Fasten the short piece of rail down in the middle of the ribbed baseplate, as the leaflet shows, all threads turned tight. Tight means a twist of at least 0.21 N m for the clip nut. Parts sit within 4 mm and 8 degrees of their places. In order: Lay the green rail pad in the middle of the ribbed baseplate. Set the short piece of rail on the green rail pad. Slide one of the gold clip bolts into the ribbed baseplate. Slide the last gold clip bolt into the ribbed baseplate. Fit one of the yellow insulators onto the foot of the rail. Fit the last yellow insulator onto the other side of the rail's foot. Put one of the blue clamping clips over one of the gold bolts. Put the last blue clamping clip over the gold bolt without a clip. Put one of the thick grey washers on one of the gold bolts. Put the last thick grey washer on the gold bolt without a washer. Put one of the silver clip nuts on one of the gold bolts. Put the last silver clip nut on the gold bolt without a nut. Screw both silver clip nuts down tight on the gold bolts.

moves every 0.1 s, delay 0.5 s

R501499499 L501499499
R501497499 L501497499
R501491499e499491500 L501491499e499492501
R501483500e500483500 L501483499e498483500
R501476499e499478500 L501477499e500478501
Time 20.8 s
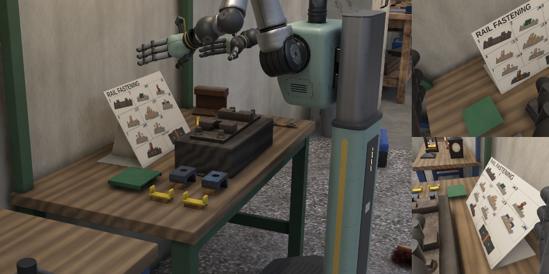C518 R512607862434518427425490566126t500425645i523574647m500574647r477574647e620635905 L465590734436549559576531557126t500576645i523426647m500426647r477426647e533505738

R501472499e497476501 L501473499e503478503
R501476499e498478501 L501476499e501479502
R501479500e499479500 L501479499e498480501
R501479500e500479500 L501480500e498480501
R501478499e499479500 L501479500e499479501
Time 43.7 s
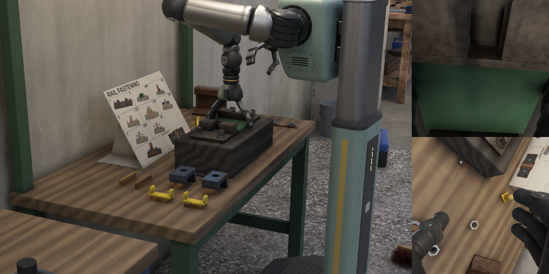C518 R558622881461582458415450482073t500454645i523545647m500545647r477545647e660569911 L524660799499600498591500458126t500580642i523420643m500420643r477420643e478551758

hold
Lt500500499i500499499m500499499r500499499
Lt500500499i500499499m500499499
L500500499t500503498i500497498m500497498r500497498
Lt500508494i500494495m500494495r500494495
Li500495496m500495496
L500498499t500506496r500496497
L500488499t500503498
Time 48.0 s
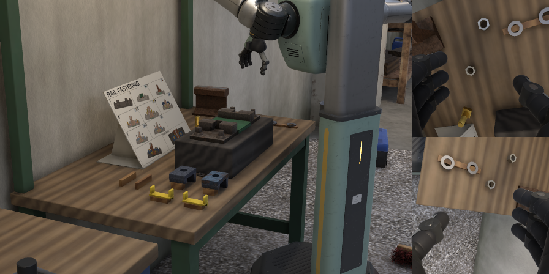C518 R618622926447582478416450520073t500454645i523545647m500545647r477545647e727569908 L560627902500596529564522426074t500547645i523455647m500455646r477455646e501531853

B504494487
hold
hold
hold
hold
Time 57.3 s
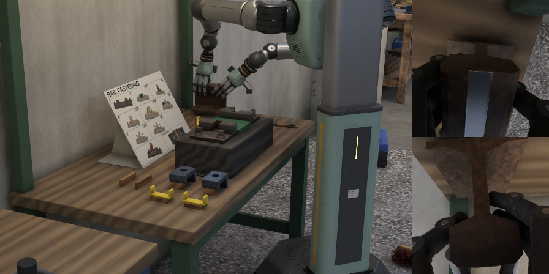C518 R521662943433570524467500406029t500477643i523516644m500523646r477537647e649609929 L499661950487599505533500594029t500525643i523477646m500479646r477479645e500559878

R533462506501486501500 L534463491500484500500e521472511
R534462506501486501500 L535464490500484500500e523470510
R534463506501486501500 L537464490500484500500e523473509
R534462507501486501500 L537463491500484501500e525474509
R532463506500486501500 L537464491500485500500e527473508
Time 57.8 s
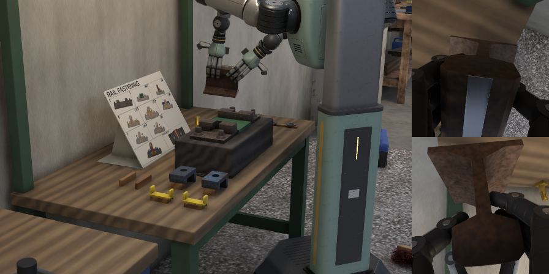C518 R539642945429570504494500400028t500478642i523517644m500524646r477537647e664600937 L516640947486599501506500600029t500525643i523478645m500478646r477478645e504545878

R531464506501487501500 L536465492500486500500e526476507
R528466504501489501500 L534467492500487500500e527477507
R525468503501491501500 L531469493500489500500e525480506
R520472502501494501500 L525473494500492500500e520487505
R514476502501496501500 L519477495500495500500e515493505
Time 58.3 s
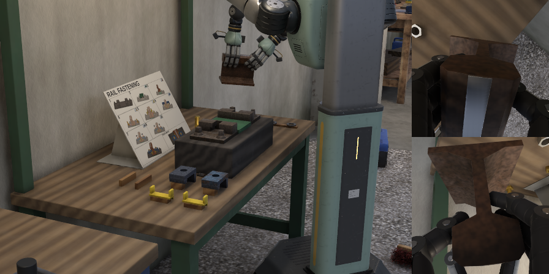C518 R557629948430570483523499403028t500478642i523517644m500524646r477537647e678590941 L534627943486599497477500597029t500525643i523478645m500478646r477478645e513531880

R507481501 L511482496500497500500e511496505
Le507498504
Le506499503
Le506499503
Le506498503
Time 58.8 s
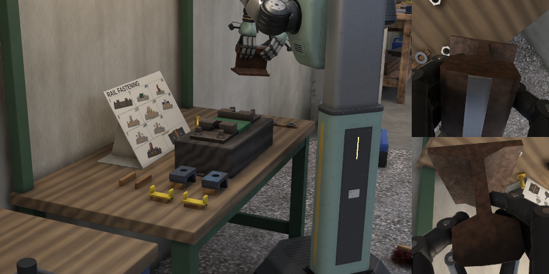C518 R568621949434569472537499407028t500478642i523517644m500524646r477537647e685583942 L546619940486599495463500593029t500525643i523478645m500478646r477478645e522523881

Le506498503
Le506498503
L503488498e506499503 B500500503
L503488498e506499503 B499500509
Le506499503 B498500517
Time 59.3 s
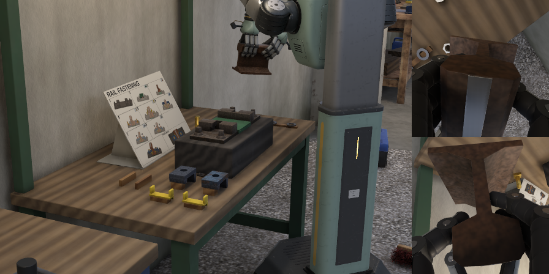C518 R568621949434570472538499407028t500478642i523517644m500524646r477537647e685583942 L546619940487599495462500593029t500525643i523478645m500478646r477478645e522523881

Le505499503 B497501524
L501488496500500499500e505499503 B497501530
Le506499503 B496501537
Le506498503 B495500543
Le506498504 B494501548
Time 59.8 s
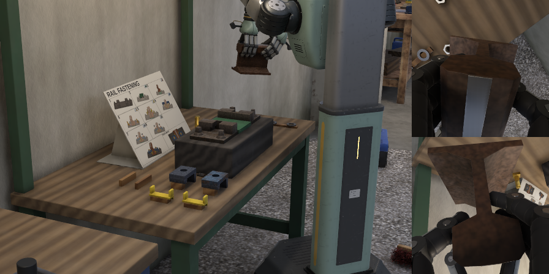C518 R565621948434569470540499408028t500478642i523517644m500524646r477537647e682583943 L544619938487599494460500591029t500525643i523478645m500478646r477478645e521523878

Le506498504 B494501554
Le506498504 B494501558
Le505498505 B493501563
Le505499505 B492501568
Le505499505 B492501573
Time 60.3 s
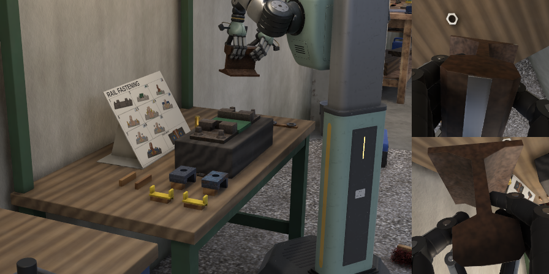C518 R548621935440569461553499415028t500478642i523517644m500524646r477537647e664583948 L528619923488599492447500584029t500525643i523478645m500478646r477478645e514523860

Le505498505 B492501574
Le504498506 B491501578
Le504499506 B491501580
Le504499506 B491501582
Le503499507 B491501584
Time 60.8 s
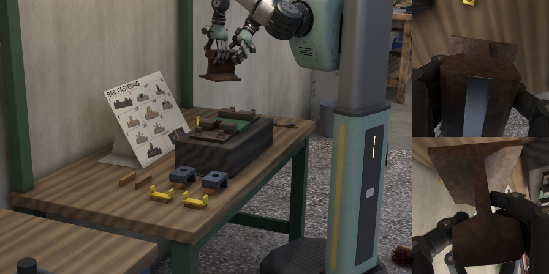C518 R523621909451570447572499431028t500478642i523517644m500524646r477537647e633583950 L507619892490599490428500569029t500525643i523478645m500478646r477478645e509523828

Le503499507 B490501585
Le502499507 B490501584
Le502499507 B491501584
Le502498507 B491501583
Le501498508 B491501580
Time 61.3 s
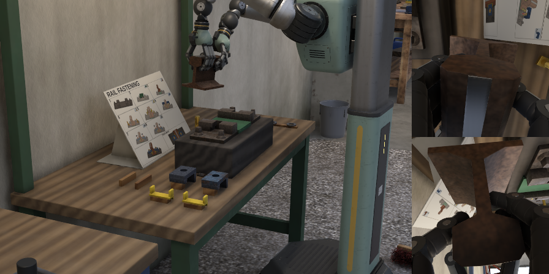C518 R503621869469569435590499456028t500478642i523517644m500524646r477537647e594583942 L492619848494599487410500544029t500525643i523478645m500478646r477478645e514523788

Le500499508 B491501579
Le500499507 B492500577
Le499499507 B492501572
Le499499507 B492501568
Le498499508 B493501564
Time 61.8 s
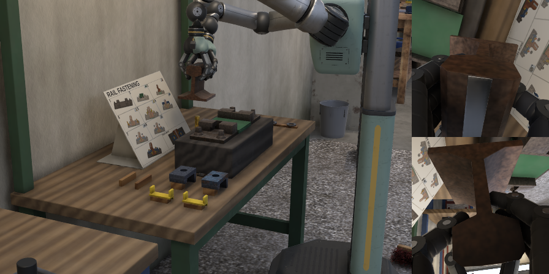C518 R495621824491570429599499486028t500478642i523517644m500524646r477537647e560583922 L492619801498599486401500513029t500525643i523478645m500478646r477478645e531523750

Le498499507 B493501561
Le498499507 B494501554
Le498499507 B494501549
Le497499507 B495500543
Le497499507 B496500537
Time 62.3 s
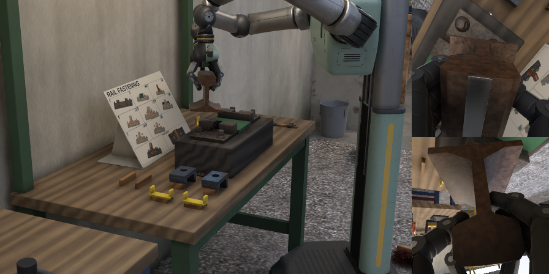C518 R502621782512570429599499516028t500478642i523517644m500524646r477537647e536583896 L505619758503599486401500484028t500525643i523478645m500478646r477478645e555523723

Le497499507 B497500531
Le497499507 B498501525
Le497499507 B498501518
Le497499505 B499500511
Le496499506
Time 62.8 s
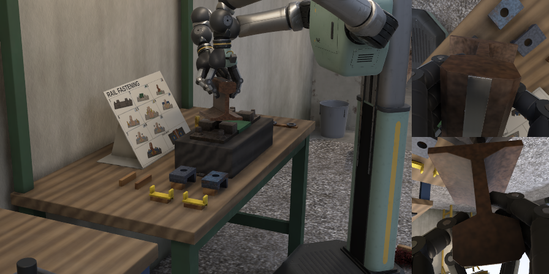C518 R510621760523570432595499531028t500478642i523517644m500524646r477537647e525583877 L518619738505599487405500468029t500525643i523478645m500478646r477478645e575523710

Le497498507
Le497498507
Le497498507
Le497498507
Le497499506
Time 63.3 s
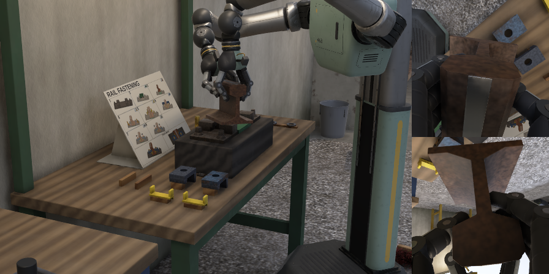C518 R514621752527570434593499537028t500478642i523517644m500524646r477537647e522583869 L523619731505599487407500463028t500525643i523478645m500478646r477478645e581523706

Le497499506
Le497499506
Le497499506
Le497499506
hold
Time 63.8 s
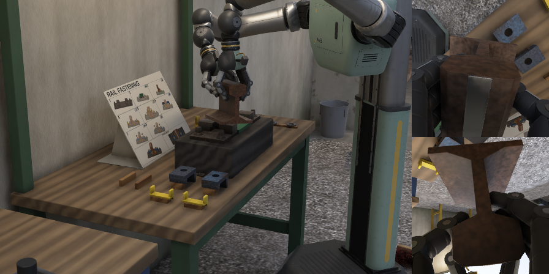C518 R514621753527570433593499537028t500478642i523517644m500524646r477537647e522583870 L522619731506599487407500463029t500525643i523478645m500478646r477478645e581523706

hold
R500487505499500501500 L503487510500498500500e495498510
R499487512499497501500 L504487517500496500500e495494515
R498487519499495502500 L505488525500493500500e494494518
R497487523499493502500 L506488530500491500500e493493521
R496487526499490501500 L507487534500489500500e493492524
R495487526499489501500e498478505 L508487536500487501500e491496523
R495488527499487501500e497469504 L509488539500485501500e489501522
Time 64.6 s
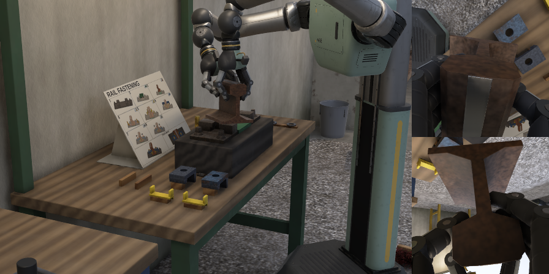C518 R514621755530569434592498540028t500478642i523517644m500524646r477537647e522582871 L523619734506599487408500460029t500525643i523478645m500478646r477478645e581522708

R495487527499486502500e497465500 L509488540501485500500e491498525
R495488527500486502500e497465495 L508488540501485500500e493495527
R496488526500486501500e497465491 L508488540501484501500e492498526
R496489526499486501500e498464487 L509488540501484500500e491502523
R497490525499486501500e499462484 L508489541501485500500e492501526
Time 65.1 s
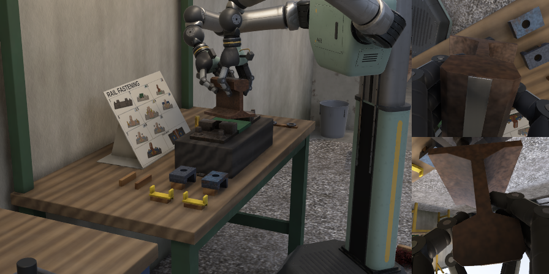C518 R512621770543569442581499559028t500479642i523517644m500524646r477538647e522575876 L526619751508599487419499441029t500525643i523478645m500478646r477478645e577521717

R497491526500487501500e501463482 L507491541501486501500e494498529
R497494526500488501500e502465481 L507493542501486501500e493502528
R498497524500490501500e502472483 L507497538501488500500e491508525
R499502520500492501500e501483485 L506502532502491500500e491511520
R499506511e500496490 L505505521e492511513
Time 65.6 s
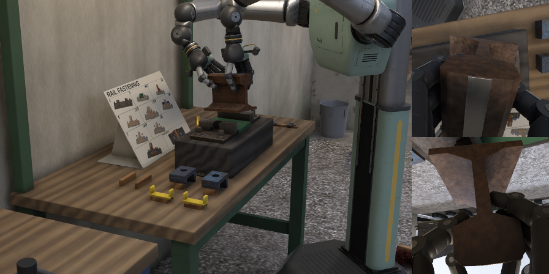C518 R510621785558568456560500580028t500479642i523517644m500525646r477538647e521558873 L529619771512599490441499420029t500525643i523478645m500478646r477478645e573521729

R500505503e499503494 L503505509e494509507
R500500498e499503496 L503499503e497504504
Re500500496 L503492502e499500504
L504488502501501501500e500498505
R501488499500502501500 L504488503e500498505
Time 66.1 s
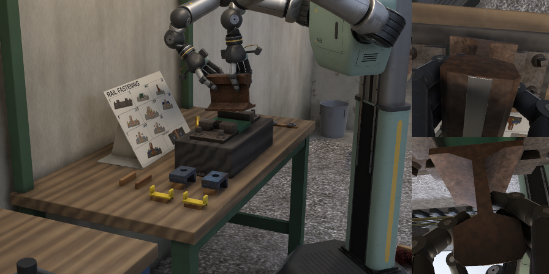C518 R510626798566568468543501590028t500480642i523518644m500525646r477539647e521548867 L531624788513599492458499409029t500525643i523478645m500478646r477478645e568526739

R500489499 Le501497503
Le501498504
Le501498504
Le501498504
Le501498503
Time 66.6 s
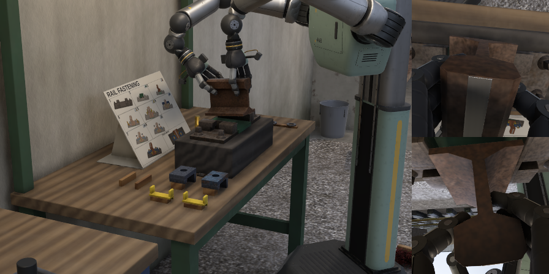C518 R510629798566569469543500590028t500480642i523518644m500525646r477539647e521549867 L531627788513599492458498409029t500525643i523478645m500478646r477478645e567527739

R500489497500502501500 L503488502502501501500e501498501
R499488497501502502500 L503489502503500501500e501498498
R498488497503501503500 L502491501504500503500e501499492
R498488496505501504500 L502492501506500504500e501500487
R497487495505501505500 L502492500507499504500e501502484
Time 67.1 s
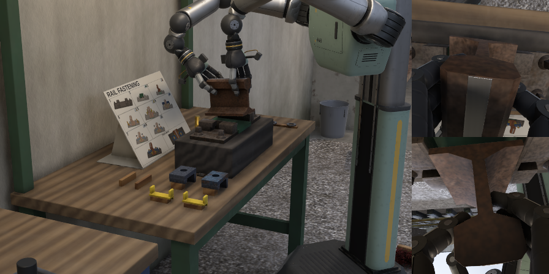C518 R510629798566569469543500590028t500480642i523518644m500525646r477539647e521549867 L531627788513599492458498409029t500525643i523478645m500478646r477478645e567527739

R497487496505500505500 L502492500507499504500e501502485
R498488497504501504500 L502491502505500503500e501502490
L503490502504500502500e501500495
Le501499498
R499488498500502501500 Le500498501
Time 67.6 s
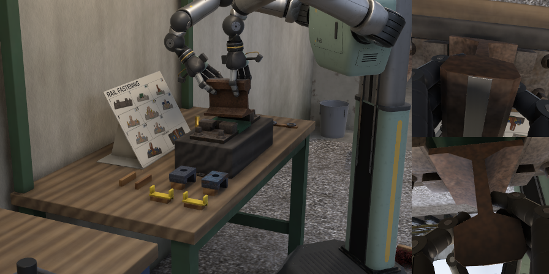C518 R508628797562574475540496591028t500480642i523518644m500525646r477539647e521546863 L530629788508600500460503408029t500525643i523478645m500478646r477478645e568528733

L503488502501501501500e500499502
Le500499501
Le500498501
Le501498502
R500489499500502501500 Le501498502
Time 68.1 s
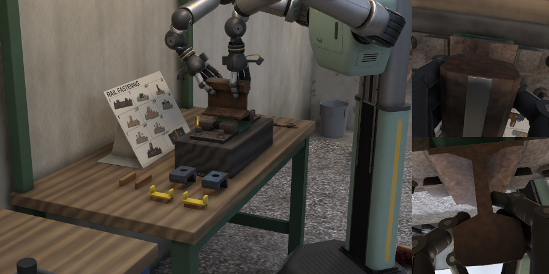C518 R508628797561576478540494592028t500480642i523518644m500526646r477539647e522545860 L530629788506600503461505408029t500525643i523478645m500478646r477478645e568529729

L504490502e500498502
R501493498 L504494502502501501500e499501501
R501498498501503502500 L504498502e498504500
R501501499 L504501502e497506501
R500501498500502501500 L503502502e497506502
R499503498 L503503502e497506503
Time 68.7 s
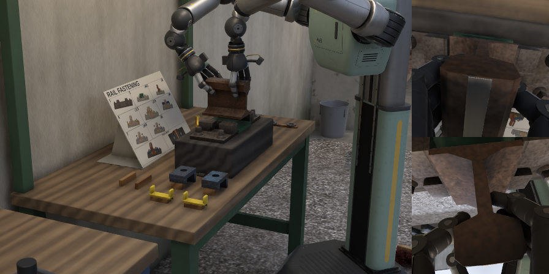C518 R508628797561576479539494592028t500480642i523518644m500526646r477539647e522544860 L530629788505600503461504408029t500525643i523478645m500478646r477478645e568530729

R499502498 L503502502e497506503
R500500498 L503500502e497506503
R500497498 L503498502e498503503
R500494498 L503494502e499501502
Le499501502
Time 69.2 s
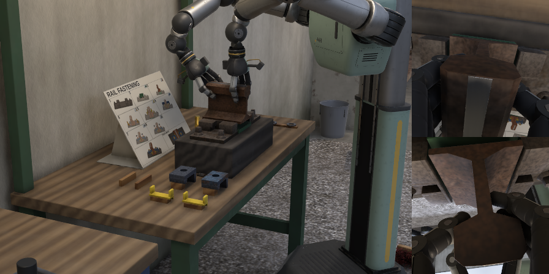C518 R508634798561577479539494592028t500480642i523518644m500526646r477539647e521548860 L530635788505600503461505408029t500525643i523478645m500478646r477478645e566533729

Le500500502
Le500500502
Le500500502
Le499500502
L503503502t500480493i500507498r500506499e499501503
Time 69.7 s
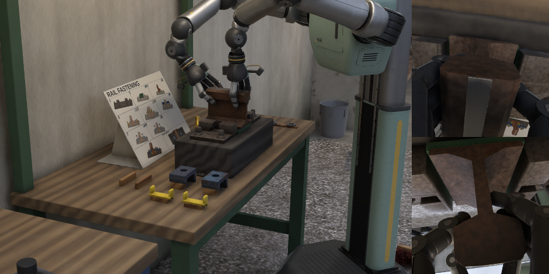C518 R508638798561577479540494592028t500480642i523518644m500525646r477539647e520550859 L530638789505600503461505408028t500525643i523479645m500479646r477478645e566535729

Lt500485497i500500501m500503500r500499502e499501503
Lt500509507i500471506m500484505r500468505
Lt500536507i500443500m500463505r500438495
Lt500549501i500433489m500459502r500429483
Lt500542497i500450484m500466497r500449480
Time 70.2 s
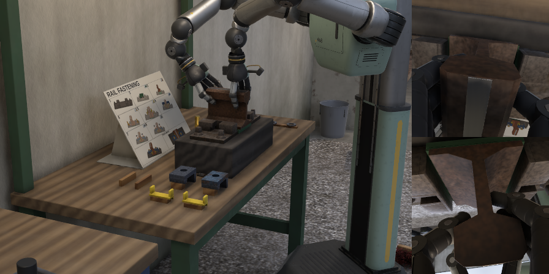C518 R508638798561577479540493592028t500480642i523518644m500526646r477539647e520550859 L530639788504600504461505408027t500524643i523479645m500479646r477478645e566535729

Lt500524495i500475488m500477495
Lt500512496i500487491r500489491
Lt500507497i500490492
R502499498t500515494i500496499r500480497 Lt500505498i500495496
Rt500509499i500504501m500494500r500487500 Lt500502499
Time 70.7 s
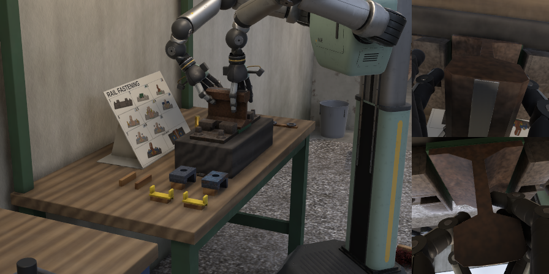C518 R508638798561577479540494592028t500480642i523518644m500525646r477539647e520550859 L530639790505600504460506408106t500563649i523414641m500439650r477408638e566535730

Rt500486508i500530507m500513505r500517503 Li500496496
Rt500460508i500569496m500533504r500541497
Rt500451503i500576484m500538500r500553487 Li500497497
Rt500457497m500531497r500547480 Li500497498
Rm500522496r500527484
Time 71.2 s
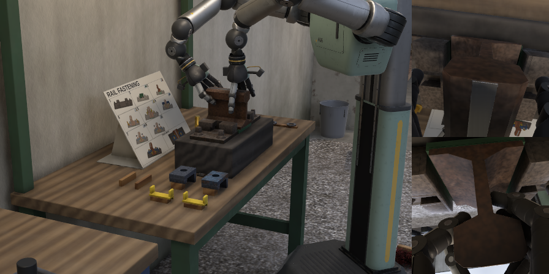C518 R508638797560577479540494592029t500480643i523520645m500527647r477540648e520550859 L530639789505600504460506408126t500575645i523400632m500426647r477398629e566535730

R501499500t500486496i500510492r500514489 Li500497497
Rt500492498i500505496
hold
R501498500t500497499 L502497499
R495491502r500501500 L501488499
